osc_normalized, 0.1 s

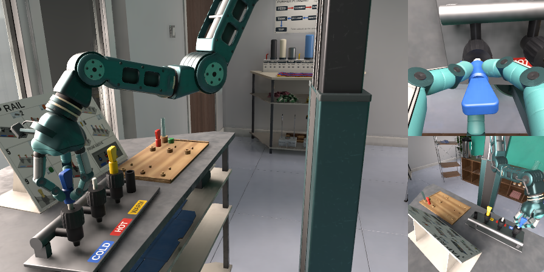R 429 358 141, 3 -3 -100, -57 -82 1, 12, tips 0 -12 151, 14 8 152, -13 8 151. Base. Camera 43 930 439, 18 -94 -29, -98 -18 -3

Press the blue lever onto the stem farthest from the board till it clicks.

[0.000, -0.002, -0.027, 0.000, 0.000, 0.000, 0.54, 0.000, 0.000, 0.000, 0.000, 0.000, 0.000, 0.000, 0.000, 0.000, 0.000, 0.000, 0.000]
